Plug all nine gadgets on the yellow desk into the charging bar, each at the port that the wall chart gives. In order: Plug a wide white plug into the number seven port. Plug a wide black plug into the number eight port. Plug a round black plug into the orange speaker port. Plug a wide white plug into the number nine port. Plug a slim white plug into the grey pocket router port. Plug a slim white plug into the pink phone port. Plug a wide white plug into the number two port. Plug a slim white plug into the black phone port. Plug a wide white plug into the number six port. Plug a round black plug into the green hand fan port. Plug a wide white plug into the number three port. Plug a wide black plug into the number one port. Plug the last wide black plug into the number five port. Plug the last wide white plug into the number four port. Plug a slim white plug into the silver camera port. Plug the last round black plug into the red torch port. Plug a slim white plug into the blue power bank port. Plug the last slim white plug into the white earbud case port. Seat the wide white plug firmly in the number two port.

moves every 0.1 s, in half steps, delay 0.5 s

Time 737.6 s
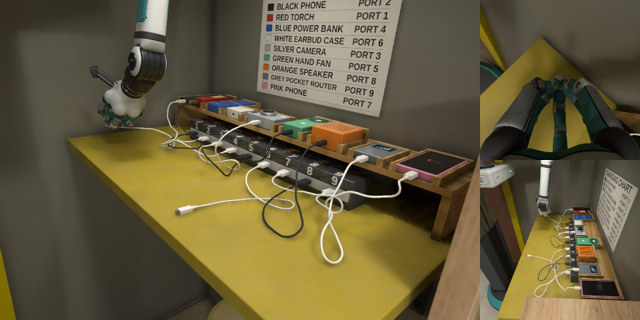C520 R414558480448566555583523551008t500488648i511497647m508510648r495509646l488496648e452415453

R514492498502536500500
R514490498502536500500l509505495
R516488498500536500500r497496500
R516488500500536500500l509505494
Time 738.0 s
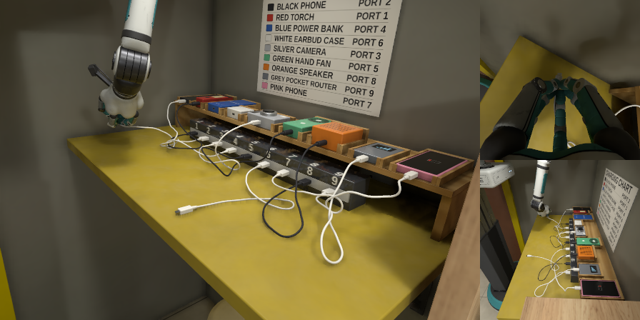C520 R417556481464563568593524527007t500488648i511497647m508510648r495508646l488496647e451417454

R516490500500538500500
R514490498500538498500l510505494
R514488498498536498500r496496500l510505494
R516488500498536500500r496496499l510506493
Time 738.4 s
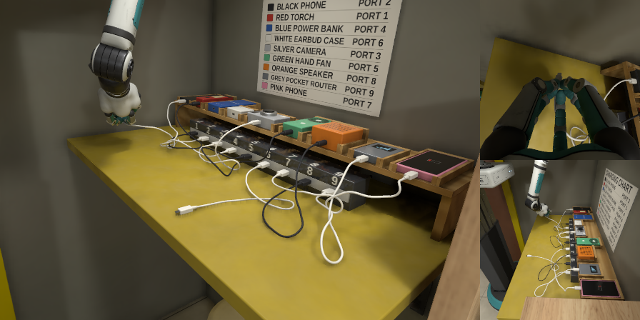C520 R421555482484563576597524500008t500488648i511497647m508510648r495508646l488496648e447417457

R516490500500536500500
R514490500500536500500r498497499l507504496
R512490499500530500500r500499500l501501500
R508492499500520498500l500500501
